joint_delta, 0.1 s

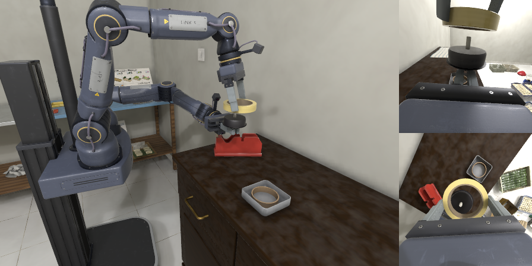R joints 7 17 3 73 -31 77 41, 515 -383 282, 19 -18 -97, -68 -73 0, 101. L joints -9 90 60 64 37 15 59, 516 -363 180, 10 -100 0, -100 -10 0, 7. Torso joints 517. Base. Camera 171 -972 457, 31 87 -38, 94 -34 0

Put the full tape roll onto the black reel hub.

R480496505518495502529490 L500500500500500500500493 B500500500
